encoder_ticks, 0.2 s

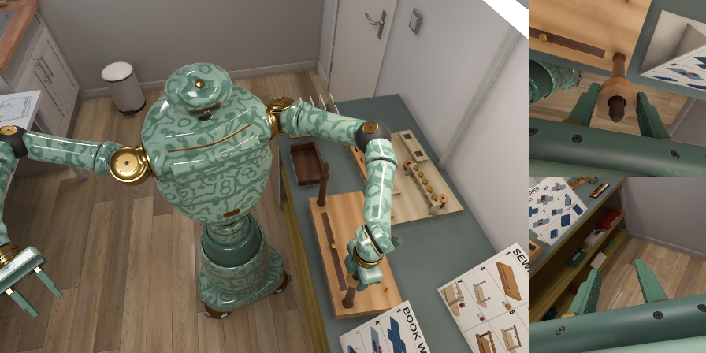R joints 64 126 -58 115 -43 49 -64, 363 -495 393, 77 36 -53, 42 -91 0, 46. L joints -66 148 67 75 -100 98 85, 562 225 250, 0 -2 -100, 97 -23 1, 49. Torso joints 377. Base. Camera 821 -115 1173, -58 21 -79, 40 92 -4
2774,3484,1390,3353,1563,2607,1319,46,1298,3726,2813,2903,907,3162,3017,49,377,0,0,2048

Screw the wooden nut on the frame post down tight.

2773,3483,1393,3351,1562,2608,1320,46,1303,3720,2807,2915,913,3136,2731,39,376,0,0,2048
